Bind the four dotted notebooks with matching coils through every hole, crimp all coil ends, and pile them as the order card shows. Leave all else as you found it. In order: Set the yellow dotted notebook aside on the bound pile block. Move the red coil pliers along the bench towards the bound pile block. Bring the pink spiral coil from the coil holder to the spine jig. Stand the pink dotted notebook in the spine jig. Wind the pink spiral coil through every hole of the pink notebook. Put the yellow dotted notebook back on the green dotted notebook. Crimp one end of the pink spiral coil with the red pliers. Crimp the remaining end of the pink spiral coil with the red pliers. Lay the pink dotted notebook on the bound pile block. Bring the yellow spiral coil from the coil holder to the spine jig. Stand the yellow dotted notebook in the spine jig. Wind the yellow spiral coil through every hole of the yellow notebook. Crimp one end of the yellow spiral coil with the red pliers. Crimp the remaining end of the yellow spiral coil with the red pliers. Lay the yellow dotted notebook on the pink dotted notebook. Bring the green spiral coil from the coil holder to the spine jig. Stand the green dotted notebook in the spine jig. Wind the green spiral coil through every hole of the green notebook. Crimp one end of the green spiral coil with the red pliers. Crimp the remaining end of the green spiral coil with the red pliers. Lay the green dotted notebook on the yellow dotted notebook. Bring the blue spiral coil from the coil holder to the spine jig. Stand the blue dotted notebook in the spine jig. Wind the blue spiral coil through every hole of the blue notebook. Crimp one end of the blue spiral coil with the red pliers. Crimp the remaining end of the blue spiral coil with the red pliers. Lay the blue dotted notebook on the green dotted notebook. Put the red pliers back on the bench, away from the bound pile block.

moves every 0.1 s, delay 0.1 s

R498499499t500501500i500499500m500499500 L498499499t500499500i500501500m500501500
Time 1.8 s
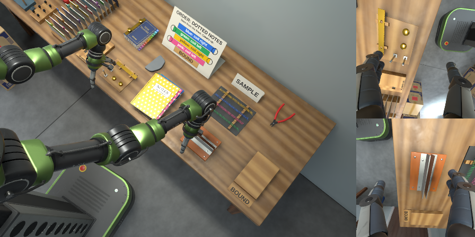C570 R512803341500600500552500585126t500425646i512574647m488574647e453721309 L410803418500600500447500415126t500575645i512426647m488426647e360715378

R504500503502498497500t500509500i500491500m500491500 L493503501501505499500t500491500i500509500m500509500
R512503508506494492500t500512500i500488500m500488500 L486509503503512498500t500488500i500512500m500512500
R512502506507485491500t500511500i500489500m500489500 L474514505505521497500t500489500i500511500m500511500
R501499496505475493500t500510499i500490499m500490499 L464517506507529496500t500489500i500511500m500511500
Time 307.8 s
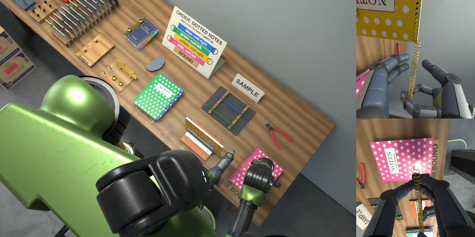C570 R575798300500600500433500426000t500499642i512501645m488501645e529743207 L551793318565514575509401510026t500522646i512479646m488479646e454746301

hold
L499501499502502501500
L500501499503504503500t500495500i500504500m500504500
Li500505500m500505500
Lt500494500
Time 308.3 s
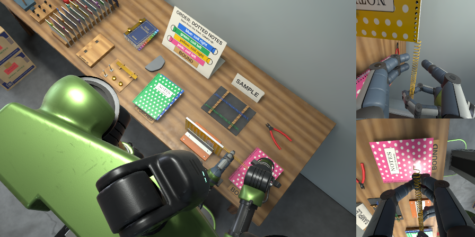C570 R575798300500600500433500426000t500499642i512501645m488501645e529743207 L551793318567514573512401508020t500519646i512482647m488482646e453746302

Lt500494500i500505500m500505500
Li500505500m500505500
Lt500497499i500502500m500502500
Lt500493497i500505498m500505498
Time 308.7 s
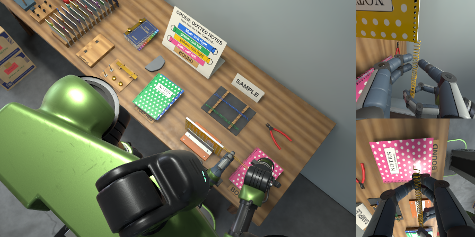C570 R575798300500600500433500426000t500499642i512501645m488501645e529743207 L551793318567514573512401507011t500514646i512486647m488486647e453746302

Rt500516490
L499500500i500505498m500505498
Rt500517490 Lt500493497i500506498m500506498
Lt500492497
Lt500491497i500507498
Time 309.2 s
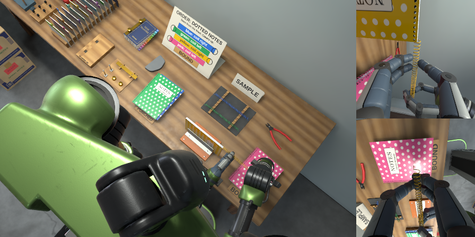C570 R575798300500600500433500426000t500499642i512501645m488501645e529743207 L551793318567514573512401508008t500512645i512487646m488487646e453746302

Rt500516490 Lm500506498
Lt500492497
Rt500517490i500484492
hold
Lt500493497i500505498m500505498
Ri500484491 L499499500494500505500t500494497
L500497501485499514500t500494498
L500495502475498523500
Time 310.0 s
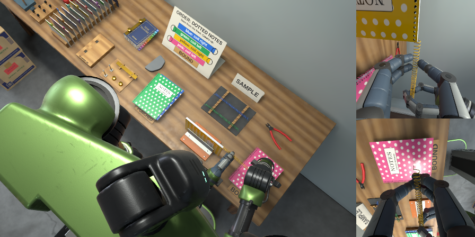C570 R575798300500600500433500426000t500499643i512501645m488501645e529743207 L551793318567518572515402511008t500513645i512487646m488487646e449746303

L500494502470498529500t500492497i500505498
L500494502467499531500
L501494502467500531500
L503494502466500530500
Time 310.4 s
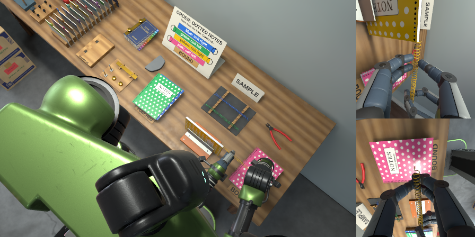C570 R575798300500600500433500426000t500499643i512501645m488501645e529743207 L551793319552561560543421543008t500513645i512488646m488488646e438744307

L503495502467499530500
L504496503467499530500
Rt500514492i500488493m500488493 L504497503467499531500t500491497i500506498m500506498
Rt500517490i500484492m500485492 L505497503466500531500
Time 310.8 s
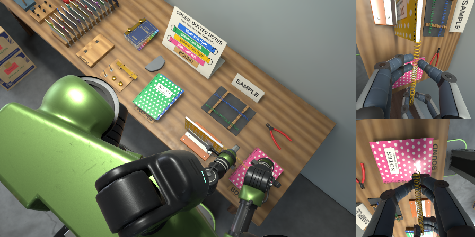C570 R575798300500600500433500426000t500499643i512501645m488501645e529743207 L552792319524592531563461567008t500512645i512487646m488487646e444745302

L505498503466500531500t500492497
Rt500514492i500487493m500487494 L504499503465500531500
Rt500517489i500484491m500485492 L504500503466500531500
L504501503466500531500
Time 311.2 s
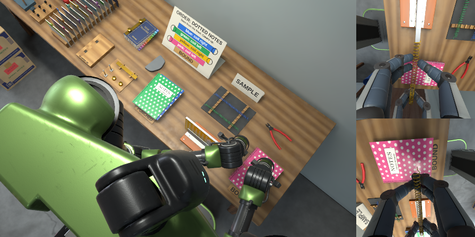C570 R575798300500600500433500426000t500499643i512501646m488501645e529743207 L552792320489599492567513573008t500512645i512487646m488487646e465745302

L504501504466500531500t500494498m500506498
L503502504466500531500
L502502504466499530500
L501502503468499528500i500506498
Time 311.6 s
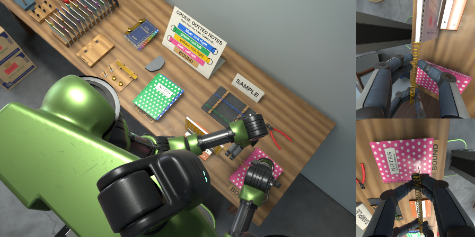C570 R575798300500600500433500426000t500499642i512500645m488501645e529743207 L553792320456578456553562558008t500512645i512487646m488487646e488739311

Rt500512493i500489494m500489494 L501502503473499524500
L500502502477500521500m500505499
L499502501481500518500t500494498
Rt500514493m500488494 L498501500487500512500
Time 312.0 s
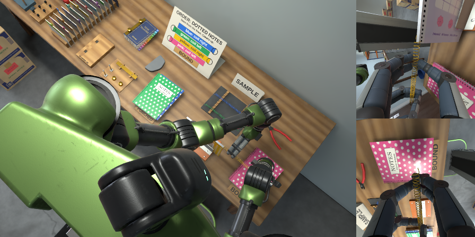C570 R575798300500600500433500426000t500499643i512501646m488501645e529743207 L554792321438545436531589533008t500512645i512487646m488487646e507727322

Rt500514492i500488493 Lt500496498i500504498m500504498
Lt500498499i500501499m500502499
Rt500511494i500491495m500491495 L498500499500500500500t500501500i500499500m500499500
Rt500506497i500494497m500494497 Lt500502500i500498500m500498500
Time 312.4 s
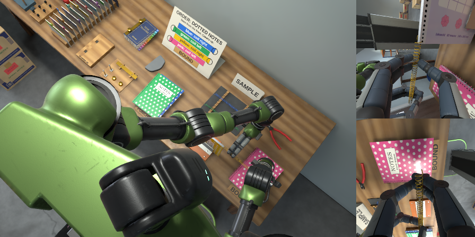C570 R575798300500600500433500426000t500499643i512501645m488501645e529743207 L553792321435534432524594525009t500513645i512487646m488487646e511723324

Rt500502499i500498499m500498499 Lt500503500i500496500m500496500
Rt500497501i500502500m500502500 L499500500t500504500i500495500m500495500
Lt500507500i500494500m500494500
Ri500501500
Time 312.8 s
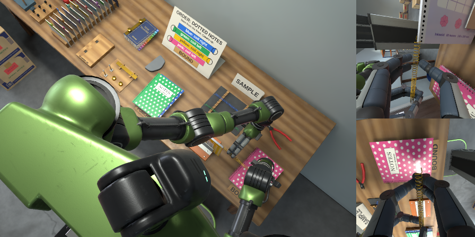C570 R575798300500600500433500426000t500497644i512503646m488503646e529743207 L553793321435534432524594525017t500517645i512483646m488483646e512723324

hold
hold
Rt500498500
Rt500506497i500494498m500494498 L499499499506500495500
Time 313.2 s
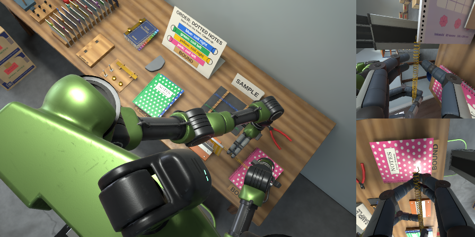C570 R575798300500600500433500426000t500496644i512503646m488504646e529743207 L553793321435535432524594525025t500522645i512480646m488479646e512723324

Rt500514492i500488494m500487494 L498498499512500489500
Rt500519488i500484491m500484491 L497497498517500484500
Rt500518489 L496495497520500481500
Rm500485492 L496494496525500477500
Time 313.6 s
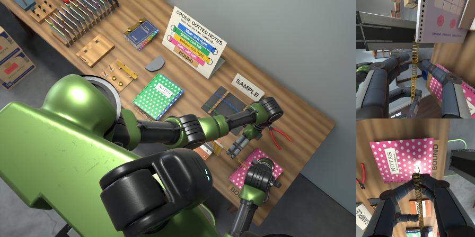C570 R575798300500600500433500426000t500499641i512501645m488501645e529743207 L554793321441551438535586537025t500522645i512479646m488479646e499733318

Rt500516491 L496494496529500473500
Ri500485492 L496495495532500470500
L495495495533500469500
L495496495533500468500
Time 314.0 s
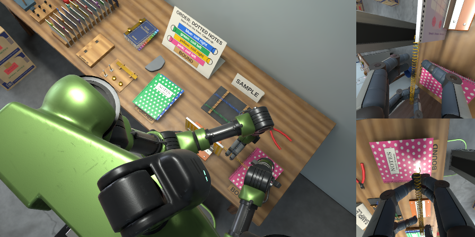C570 R575798300500600500433500426000t500500642i512501645m488501645e529743207 L553792320462584461557555562025t500522645i512479646m488479646e478742307

L495496495533500469500
L495497495533500469500
L495498495533500469500
L495500495533500469500
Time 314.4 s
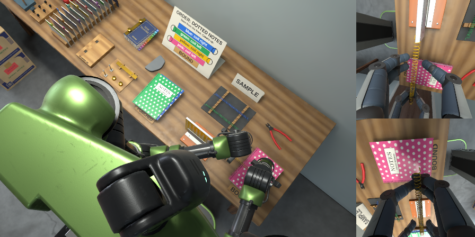C570 R575798300500600500433500426000t500500642i512501645m488501645e529743207 L552792320495600498567505574025t500522645i512479646m488479646e455746301

L495501495533500469500
L495502495534501469500
L496503495534501469500
L497503495534501468500
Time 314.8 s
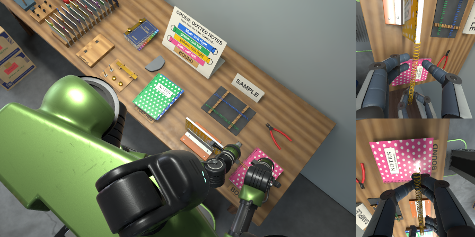C570 R575798300500600500433500426000t500500642i512501645m488501645e529743207 L552792319529589535560454566025t500522645i512479646m488479646e439744304

L498504495534501468500
L498504496534501468500
L499504496534501468500
L500503496533501468500
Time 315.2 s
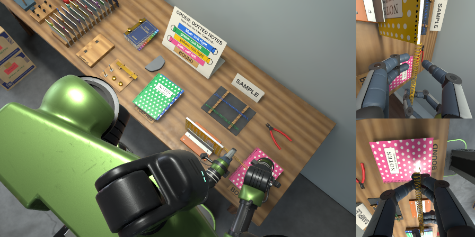C570 R575798300500600500433500426000t500500642i512501645m488501645e529743207 L551793319555554564537416539025t500522645i512479646m488479646e442745306

L500502496529501472500
L500501496519501482500
hold
hold
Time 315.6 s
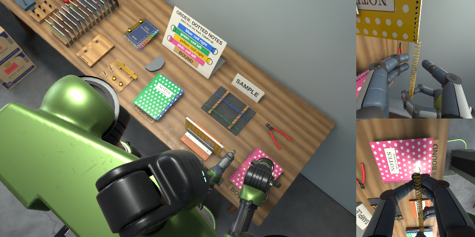C570 R575798300500600500433500426000t500500642i512501645m488501645e529743207 L552793318566515574510401511025t500522645i512479646m488479646e454746301

hold
hold
hold
hold
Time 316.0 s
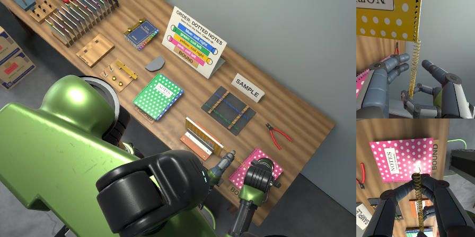C570 R575798300500600500433500426000t500500642i512501645m488501645e529743207 L551793318566513574509401510025t500522645i512479646m488479646e454746301

hold
hold
L499500500501501501500
L498501500501503502500t500496500i500503500m500504500
Li500509500
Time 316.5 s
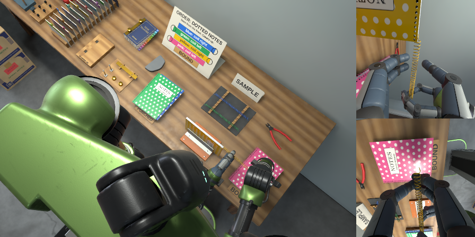C570 R575798300500600500433500426000t500500642i512501645m488501645e529743207 L552793318566514574510401509025t500522645i512479646m488479646e453746301

Lt500496500i500504500m500505500
Lt500496500i500504500m500505500
Lt500496500i500503500m500505500
L500500499t500496500m500504500
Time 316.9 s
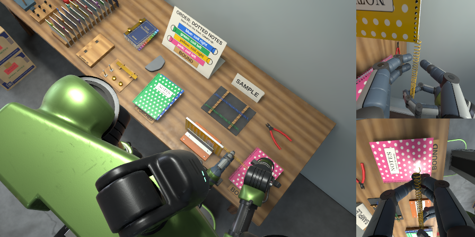C570 R575798300500600500433500426000t500500642i512501645m488501645e529743207 L551793318568514572511401509015t500517645i512485646m488485646e452746302

Lt500495498i500504499m500504499
Lt500490496i500508497m500508497
Lt500488495i500509496m500509496
Lt500490496i500508497
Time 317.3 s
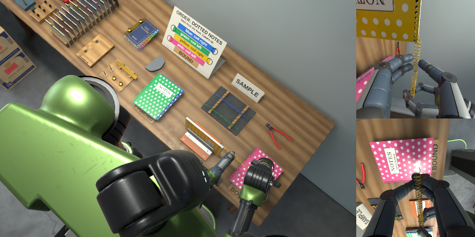C570 R575798300500600500433500426000t500500642i512501645m488501645e529743207 L551793318568514572511401509008t500513644i512488646m488488646e453746302

Li500508497m500508497
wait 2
L499498501490499509500
L500496501480499519500
L500494502471499527500
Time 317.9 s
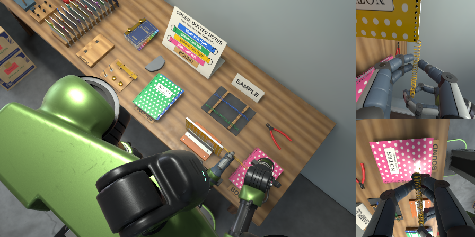C570 R575798300500600500433500426000t500500642i512501645m488501645e529743207 L552793318566521572516402514008t500513644i512488646m488488646e448745304

Ri500484492 L500494501468499530500
L500494502467499531500
L501494502466500531500
L502495502466500531500
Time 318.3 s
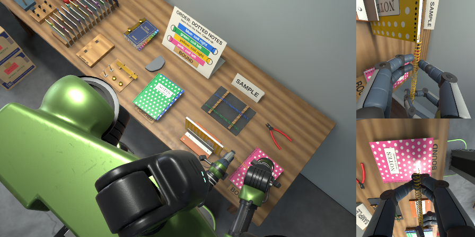C570 R575798300500600500433500426000t500500642i512500645m488501645e529743207 L551793319549566557546425547007t500513644i512488646m488488646e438744306

L503495502466500530500
L504496502467500530500
Ri500486491 L504497502467500531500
Ri500486492 L504497502466500531500
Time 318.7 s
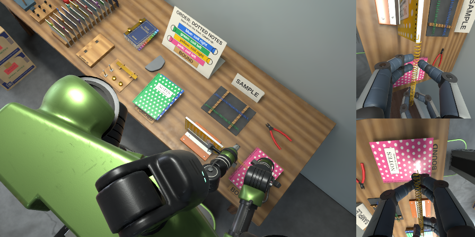C570 R575798300500600500433500426000t500500642i512500645m488501645e529743207 L552792319520595525564468569007t500513644i512488646m488488646e445745301

L504498503466500531500
L504499503466501531500
L504500503466501531500
L504500503466500531500
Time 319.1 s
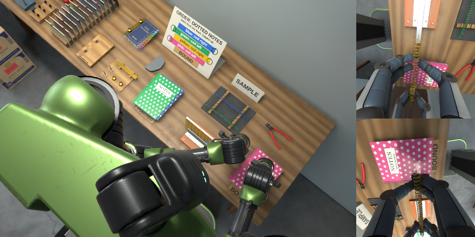C570 R575798300500600500433500426000t500500642i512500645m488501645e529743207 L552792320485598487566520572007t500513644i512488646m488488646e467745303

L503501504466500531500
L503501504466499531500
L502502504467499530500
L501502503470499527500
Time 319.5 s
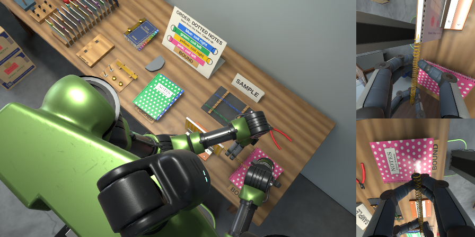C570 R575798300500600500433500426000t500500642i512500645m488501645e529743207 L553792320453574451550567554007t500513644i512488646m488488646e491738313

L500502502474500523500
L500502501478500520500
L499501500484500514500
L498500500491500508500t500492497m500507497
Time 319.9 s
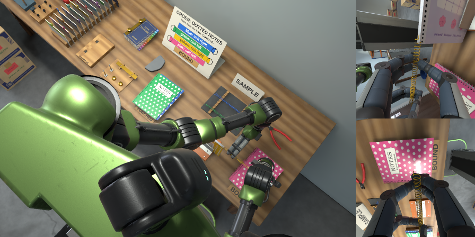C570 R575798300500600500433500426000t500500642i512500645m488501645e529743207 L553792321437541433528591530007t500513644i512488646m488488646e509725323

Lt500496499i500503499m500503499
Lt500501500i500499500m500499500
Rt500510494i500491495m500491495 Lt500502500i500498500m500498500
Rt500504498i500496498m500496498 Lt500503500i500497500m500497500
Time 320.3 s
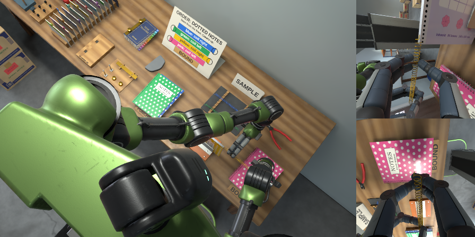C570 R575798300500600500433500426000t500500642i512500645m488501645e529743207 L553792321436534431524594525010t500514645i512487646m488487646e511723324

Rt500498501i500501500m500501500 Lt500503500i500496500m500496500
Rt500496502i500502501m500502501 Lt500506500i500494500m500494500
Ri500502501 Li500494500
Rt500497501 Lt500504500m500496500
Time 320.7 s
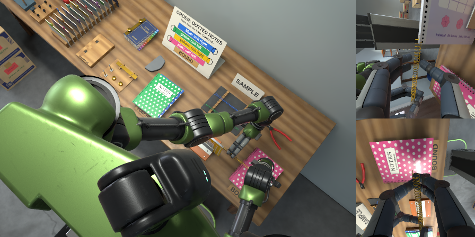C570 R575798300500600500433500426000t500497643i512503646m488503646e529743207 L553792321436534431524594525019t500519645i512483646m488482646e511723324

Ri500501500m500501500 Lt500502501i500497501
Rt500507496i500494497m500493497
Rt500515491i500487493m500487493 L499499499504500496500
Rt500518489i500484491m500484491 L499498499510500491500
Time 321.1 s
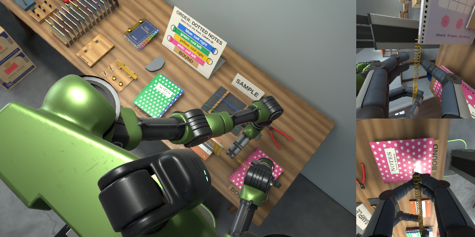C570 R575798300500600500433500426000t500499642i512502645m488502645e529743207 L553792321436535432524594526026t500522646i512479647m488479646e510724324

Rm500485492 L498497498516500486500
Rt500515491 L496496497520499482500
L496496496525500477500
L496496496529500473500
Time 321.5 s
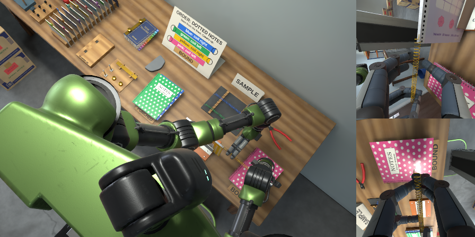C570 R575798300500600500433500426000t500500641i512500645m488501644e529743207 L553792320446561442541580545026t500522646i512479647m488479646e495735315

Rt500516491m500485492 L496495496532500470500
L495495496533500469500
L495495495533500469500
L495496495533500469500
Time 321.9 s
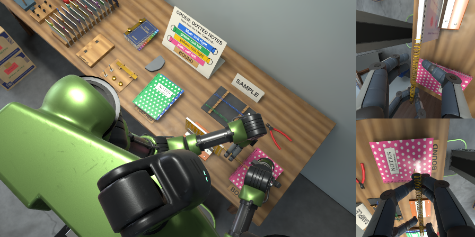C570 R575798300500600500433500426000t500501641i512501645m488501645e529743207 L552792320473592472562539568026t500522646i512479647m488479646e473744305

L496497495533500469500
L495499495533500469500
L495500495533500469500
L495501495534500469500
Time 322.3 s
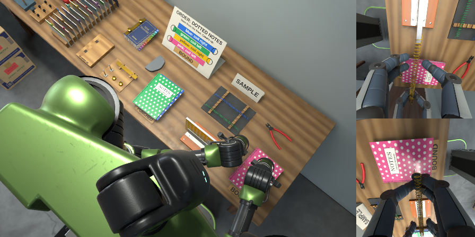C570 R575798300500600500433500426000t500501641i512501645m488501645e529743207 L552792319507599510567488574026t500522646i512479647m488479646e450746301

L496502495534500469500
L497503495534501469500
L497503496534501469500
L498504496534501469500
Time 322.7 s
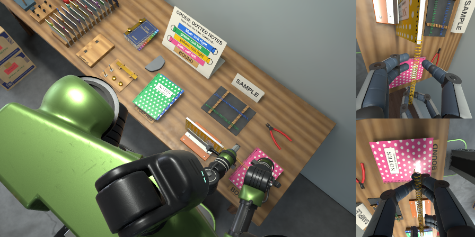C570 R575798300500600500433500426000t500501641i512501645m488501645e529743207 L551792319539580546554440559026t500522646i512479647m488479646e438744305

L498504497534501468500
L499504496534501468500
L500503497533501468500
L501502496530501471500
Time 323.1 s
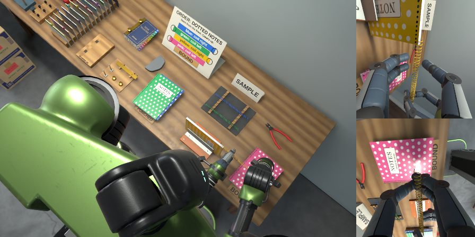C570 R575798300500600500433500426000t500501641i512501645m488501645e529743207 L551793319561538570526408528026t500522646i512479647m488479646e445745305

L500501496521501480500
hold
L499500499
hold
